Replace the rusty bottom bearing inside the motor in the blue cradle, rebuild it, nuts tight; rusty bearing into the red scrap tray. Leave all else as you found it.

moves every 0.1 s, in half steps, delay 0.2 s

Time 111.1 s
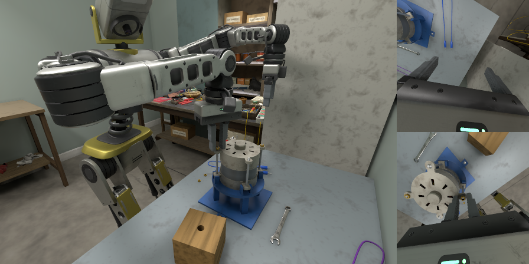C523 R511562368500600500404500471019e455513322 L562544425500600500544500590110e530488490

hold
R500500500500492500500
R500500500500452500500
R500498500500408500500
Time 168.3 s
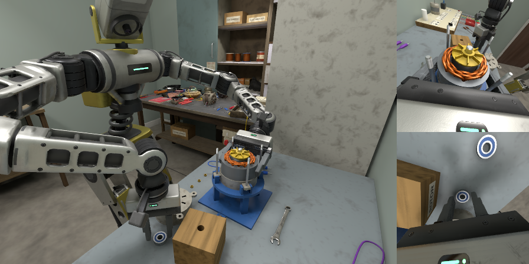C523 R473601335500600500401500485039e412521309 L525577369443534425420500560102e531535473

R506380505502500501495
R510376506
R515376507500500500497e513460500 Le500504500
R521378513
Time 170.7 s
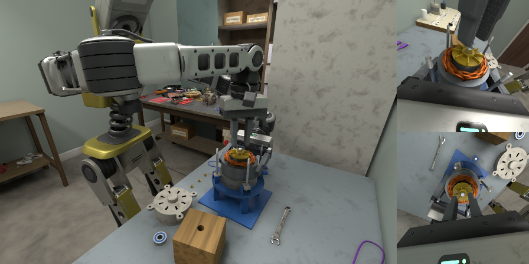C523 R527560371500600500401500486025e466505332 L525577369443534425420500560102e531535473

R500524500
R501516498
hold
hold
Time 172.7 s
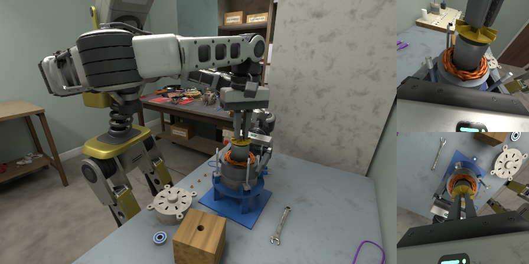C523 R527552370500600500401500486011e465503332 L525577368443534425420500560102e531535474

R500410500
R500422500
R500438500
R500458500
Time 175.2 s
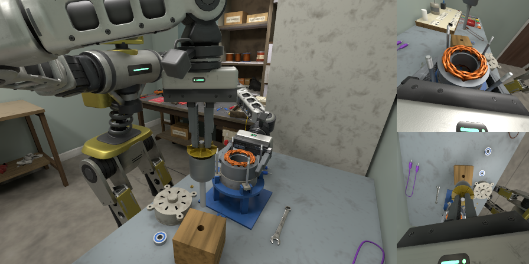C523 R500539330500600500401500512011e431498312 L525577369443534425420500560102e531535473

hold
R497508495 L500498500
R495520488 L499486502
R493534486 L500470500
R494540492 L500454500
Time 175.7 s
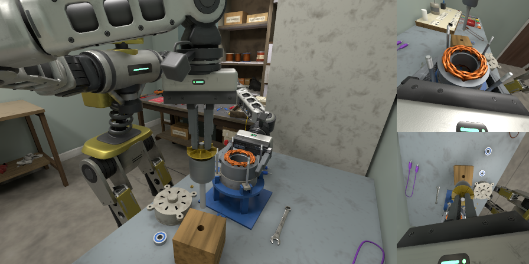C523 R500540329501600500401501512011e430498312 L525577369443534425420500560102e531535473

R494538498 L500438503
R497532500 L500428503
R499520502 L500414500e511450509
R499510502 L500410503e509446511
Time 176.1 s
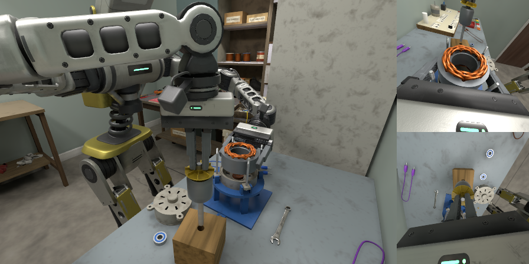C523 R498549327500600500401500512011e428502311 L525571368444535425420500560102e533530475

R499502502 L503414515499496502500
L505432531499492502500
L512458557497488500500
L515484581497488500500
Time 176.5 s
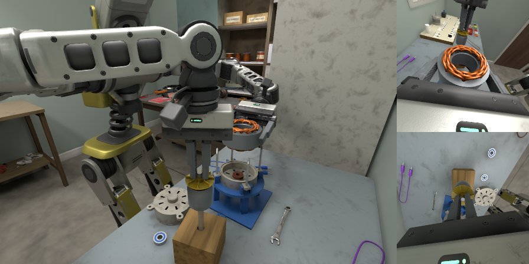C523 R498554327500600500401500512011e428503311 L526553369444535425420500560102e535519479

L517506591499486502500
L517516591500486500500e482498589
L516522590500488500500
L516520590499488502500
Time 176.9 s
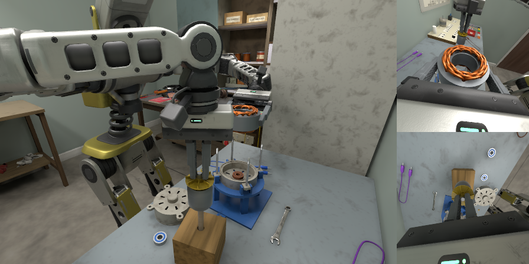C523 R498554327500600500401500512011e428503311 L529547385452534419414500551102e533517498

L517524591499486502500
L518524589500486500500
L515528587500486500500
L515534584498486499500
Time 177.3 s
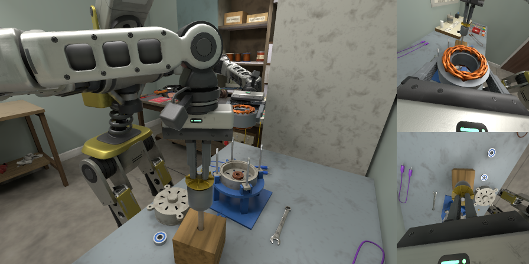C523 R498554327500600500401500512011e428503311 L532551402460534415410500543102e526518517

L515548575498486499500
L512560566499488502500
L510572553499488502500
L509580542500486500500e485518511
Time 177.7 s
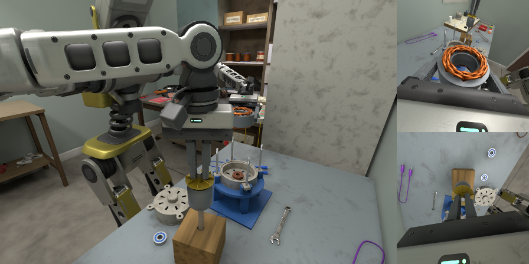C523 R498554327500600500401500512011e428503311 L536561423471534411405501531102e517520531

L507586529500486500500e494522500
L506588521500486500500e500528494
L504586514500486500500
L502578507500488500500
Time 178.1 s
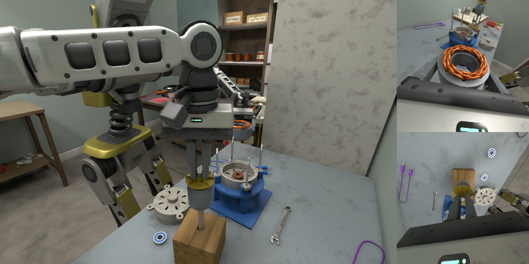C523 R498554327500600500401500512011e428503311 L539578432480534408402500521102e513525534

L500560503500492500500
L500540500
L500520500
L499510502
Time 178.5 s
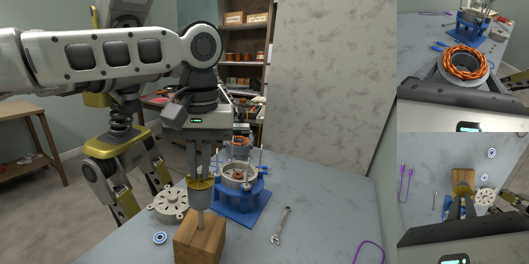C523 R498554327500600500401500512011e428503311 L539596434488535407401500512102e513532532

hold
L500504503500500500500
L499502502
hold
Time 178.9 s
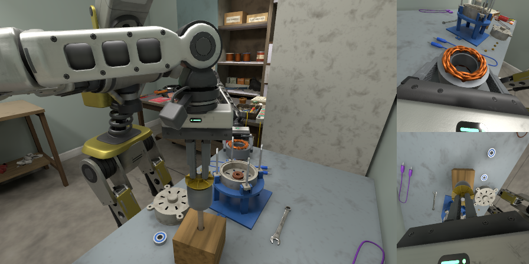C523 R498554327500600500401500512011e428503311 L540599434489534407401500512102e513534530

R500496500
R500508500
R499524502
R499544502
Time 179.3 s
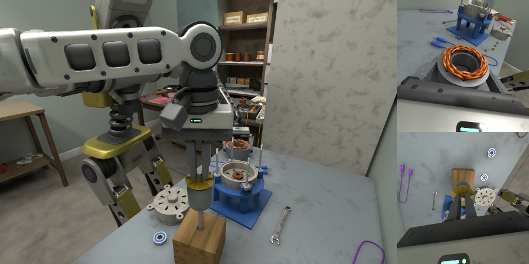C523 R498554327500600500401501512011e428503311 L540599434489534407401500512102e513535531

R500554500e501518498
R500548500e503512500
R499534502e503510500
R500518503e503510500
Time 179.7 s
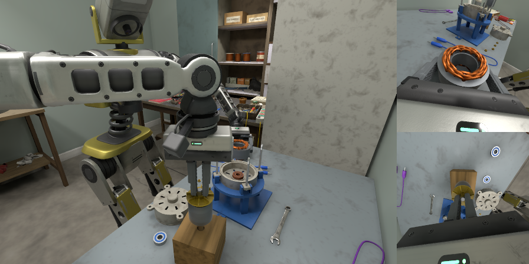C523 R498565327500600500401500512011e428507310 L540599434489534407401500512102e513535531

R499510502e504502501
R500502500e504500501
Re500500500
hold
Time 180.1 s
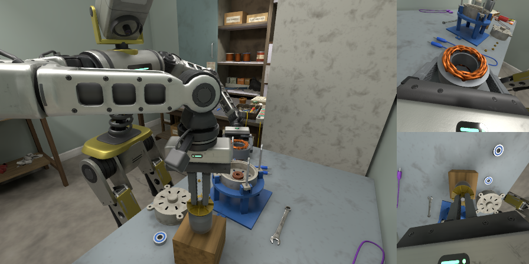C523 R498569327500600500401500512011e428508310 L539599434489534407401500512102e513535531

R500500500500500500500
hold
R500498500 L500498500
R500508500500500500515 L500500500500500500510
L500498500
hold
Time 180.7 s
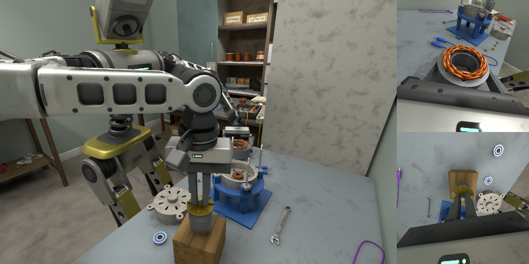C523 R498569327500600500401500512011e428508310 L539599434489534407401500512102e513535531

hold
R498504499 L502500501
R498492499 L501494511
R500478503500498500504 L504486527
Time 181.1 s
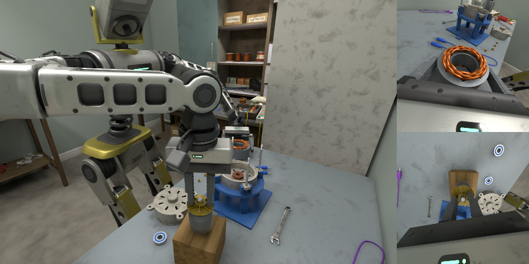C523 R499569327500600500401500512026e429509310 L539599434489534407401500512110e513535531

R512464520500484500500 L505474549
R525458542500466500508 L508468562
R545462567500450500500 L507466551500502500500
R558470586500440500506 L502468523500506500500
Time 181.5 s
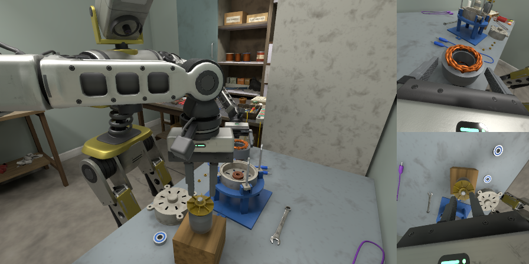C523 R499565329500600500400500507030e430507311 L540596440489534407401500512110e511531534

R564476597500436500500e588480541 L500464482500510500500
R566480601500434500500e589480550 L497460445500514500500e527492478
R566484601500434500500 L494460424500516500500e538496464
R563490596500438500500 L492462417500518500500e539504457
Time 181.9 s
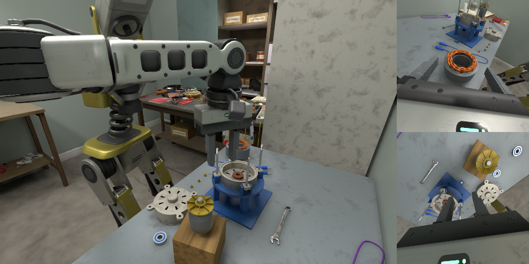C523 R511558346500600500406500465042e445503317 L541588445485534407401500516110e509527538

R549504578500448500500 L492464414500518500500e543504450
R536520557501460498500 L493464413500518500500e544506443
R521542528501478498500 L493462413500518500500e543504437
R506558508501492498500 L492462414500518500500e541498433
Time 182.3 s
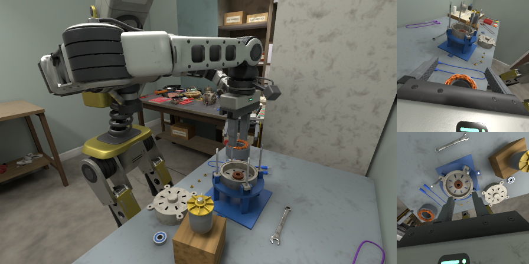C523 R525557368499600500435499424042e463502330 L539579425471534411405500531110e518527528

R500554500 L492464414500518500500e540494429
R498538499500500500500 L492464414500516500500e538492422
R500518500 L490464416500516500500
L490466416500518500500
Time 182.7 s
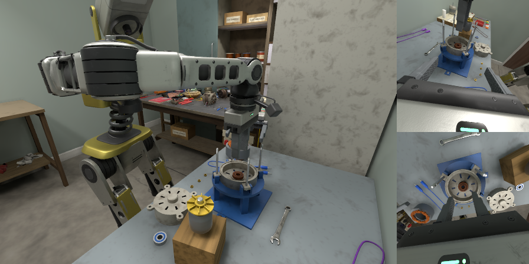C523 R527568370500600500440500420042e466507332 L537571406459534415410500544110e527527514

L489472414500518500500
L486480415500516500500
L481498426498512499500
L476520442498508499500
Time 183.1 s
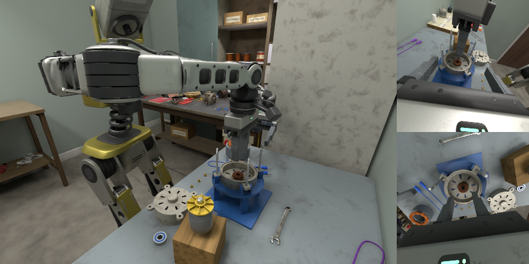C523 R527569371500600500440500420042e466508332 L535565389449534421416500554110e533525495

R500500500 L471544451500504500500
L469554453
L473546464e493522465
L483528477
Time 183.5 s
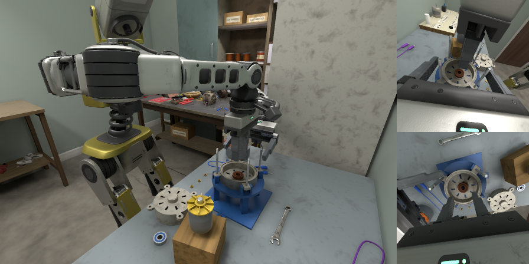C523 R527569371500600500440500420042e466508332 L529570374443534425420500560110e533529480

L492512491
hold
hold
L500500500
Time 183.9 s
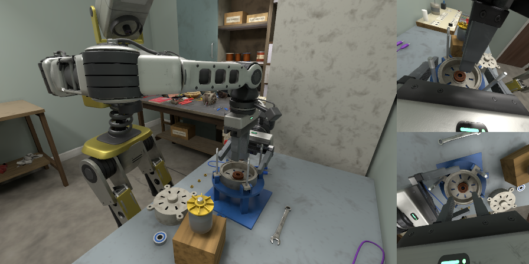C523 R527569371500600500440500420042e466508332 L526575370444534425420500560110e532533474

hold
L500502500
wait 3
R500502500 L500500497500500500488
R501506498 L498502496
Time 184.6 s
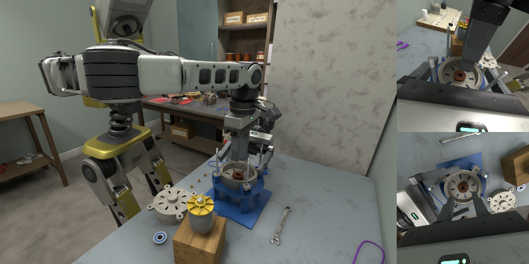C523 R527569371500600500440500420042e466508332 L526576370444534425420500560110e532533474

R501526498 L497506497
R500546500 L498508499
R498558499 L500510500
R500556500 L500512500
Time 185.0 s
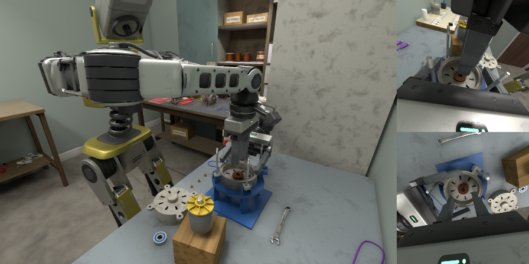C523 R527573370500600500440500420042e466509332 L525577369444534425420500560098e532533474

R500548500 L500516500
R499536502 L500520500
R500520500 L499528502
L499536502
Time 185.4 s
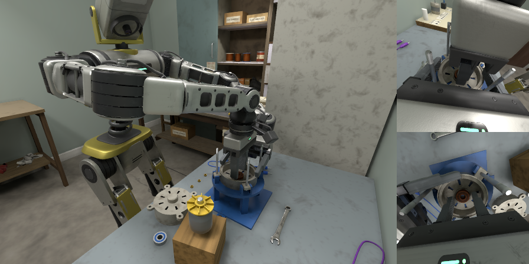C523 R526584370500600500440500420042e467515332 L526578369444533424420501560098e531535473

hold
R503502497500500500460 L499538502
R503502497500500500460
R503500497500500500463
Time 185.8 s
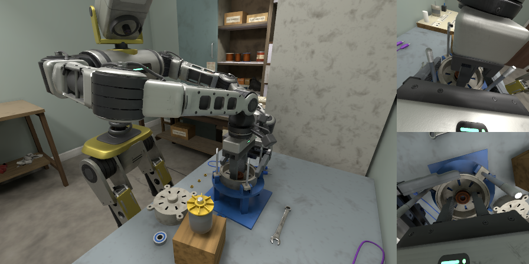C523 R526585371500600500440500420042e467517333 L526578369444531424420501560098e530536473

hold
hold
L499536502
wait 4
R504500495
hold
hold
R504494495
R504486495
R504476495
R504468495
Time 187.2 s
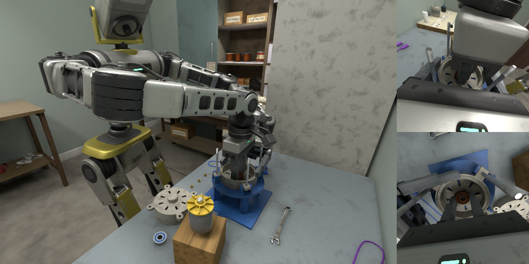C523 R526585371500600500440500420031e467517333 L526578369443531424420502560098e530537473

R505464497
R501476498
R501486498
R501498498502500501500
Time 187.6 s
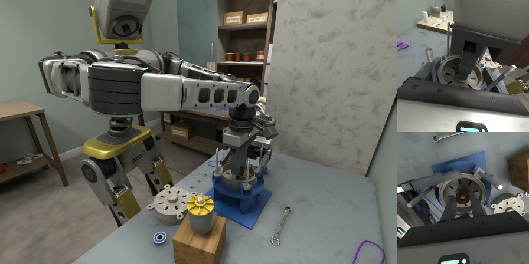C523 R527580370501600500440500420031e466514332 L526578369443531424420502560098e530537473

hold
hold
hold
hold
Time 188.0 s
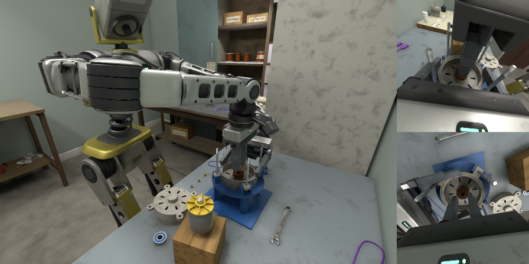C523 R526578370500600500440500420008e466513332 L526578369443531424420502560098e530537473

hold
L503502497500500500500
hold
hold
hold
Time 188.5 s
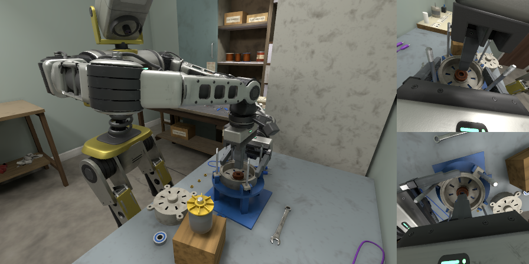C523 R527578370500600500440500420000e466513332 L526578369443530423420502560099e530537473

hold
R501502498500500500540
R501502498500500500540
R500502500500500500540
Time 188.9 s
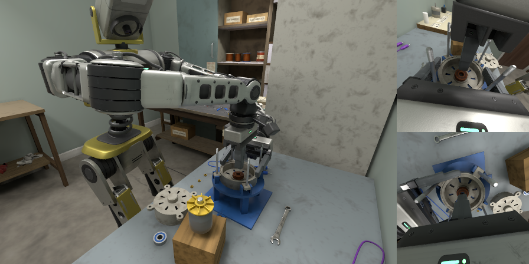C523 R527578370500600500440500420000e466513332 L526578369443530423420501560099e530537473

R500502500500500500511
hold
R500510500
R500524500
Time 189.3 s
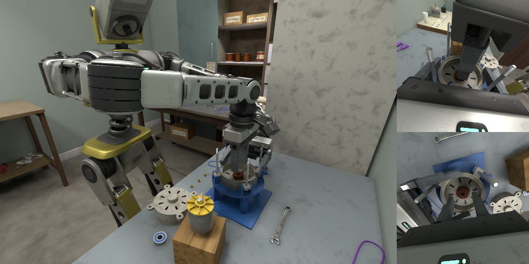C523 R527578370500600500440500420042e466513332 L526578369443530423420501560098e530537473

R500534500
R500536500
R500526500
R500512500
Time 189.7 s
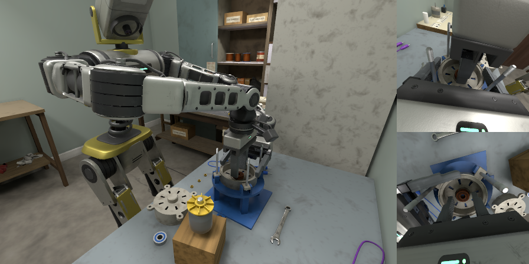C523 R527583370500600500440500420042e466515332 L526578369443530423420501560098e530537473

hold
R501502498500500500460
R501500498500500500460
R501500498500500500469
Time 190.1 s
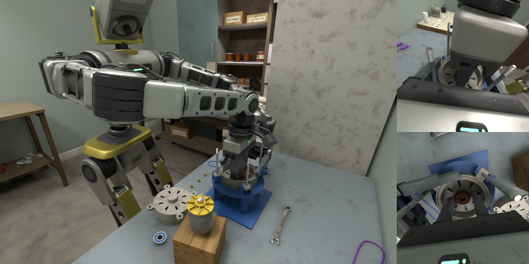C523 R527585370500600500440500420036e467517333 L526578369443530423420501560098e530537473

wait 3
R501494498
R501486498
R501476498
R501468498
R503460500
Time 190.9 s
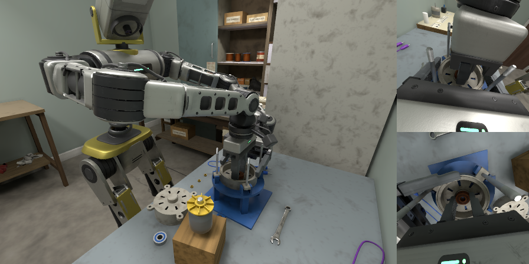C523 R527585370500600500440500420031e467517332 L526578369443530423420501560099e530537473

R503458500
R496480499
hold
L503504497
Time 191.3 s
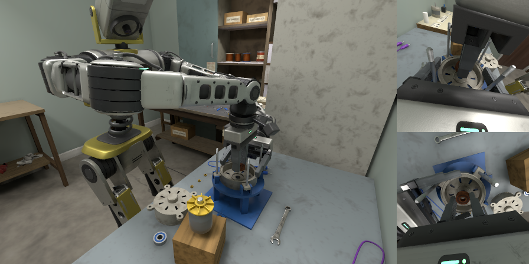C523 R527578370501600500440500420031e466513332 L526578369443530423420501560098e530537473

R501504498
hold
L503502497
L501486498
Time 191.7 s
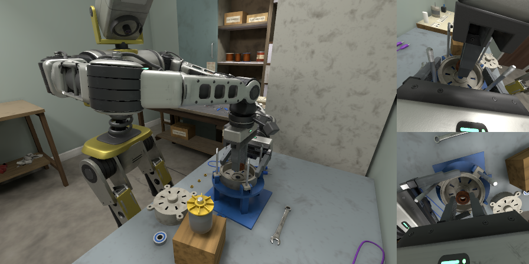C523 R527578370500600500440500420031e466513332 L526578369443530424420501560098e530537473

L503472500501500498511
L503474500
hold
L500500500
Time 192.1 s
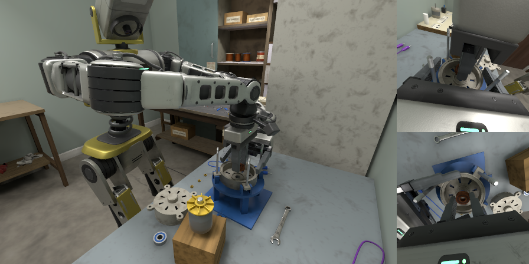C523 R527578370500600500440500420031e466513332 L526574369444531423420501560109e531535474

R500498500 L502500501
R500484500 L508494509
R500464500 L517486523
R500434500 L532474543
R498410499 L543466560
